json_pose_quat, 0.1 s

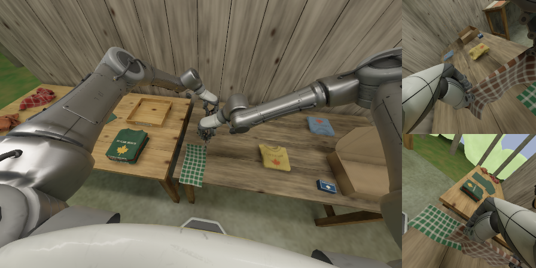R 523 44 198, 1 0 -100, 2 100 0, 0, tips 18 48 132, 18 63 135, 6 59 134, -11 56 131. L 718 48 181, -2 0 -100, 0 100 0, 0, tips 18 -47 132, 25 -62 135, 7 -62 135, -11 -57 131. Base. Head 9 52. Camera 129 12 732, 61 9 -79, 15 -99 0
{"right": {"position": [0.523, 0.044, 0.198], "rotation": [0.003, 0.009, 1.000, 0.001], "gripper": 0.000, "thumb": [0.018, 0.048, 0.132], "index": [0.018, 0.063, 0.135], "middle": [0.006, 0.059, 0.134], "ring": [-0.011, 0.056, 0.131]}, "left": {"position": [0.718, 0.048, 0.181], "rotation": [0.010, -0.001, -1.000, 0.000], "gripper": 0.000, "thumb": [0.018, -0.047, 0.132], "index": [0.025, -0.062, 0.135], "middle": [0.007, -0.062, 0.135], "ring": [-0.011, -0.057, 0.131]}, "base": [0.000, 0.000, 0.000], "head": [0.150, 0.900]}

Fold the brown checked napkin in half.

{"right": {"position": [0.524, 0.044, 0.197], "rotation": [0.000, 0.009, 1.000, 0.001], "thumb": [0.022, 0.079, 0.114], "index": [0.022, 0.039, 0.125], "middle": [0.006, 0.050, 0.130], "ring": [-0.011, 0.057, 0.131]}, "left": {"position": [0.721, 0.048, 0.179], "rotation": [0.010, -0.001, -1.000, -0.001], "thumb": [0.019, -0.061, 0.126], "index": [0.023, -0.052, 0.131], "middle": [0.006, -0.056, 0.133], "ring": [-0.011, -0.058, 0.131]}, "base": [-0.042, 0.006, 0.000]}
